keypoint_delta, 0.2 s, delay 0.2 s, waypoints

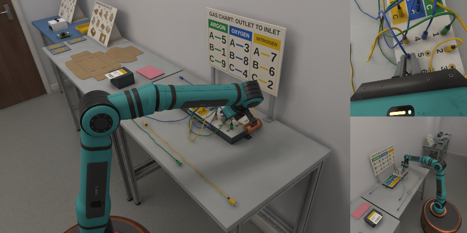R 156 763 1045, -33 82 47, 82 0 58, 13. Base. Camera 1717, -5 57 82, 100 8 0

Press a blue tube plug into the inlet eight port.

R499520501511501506490501490 B500500500
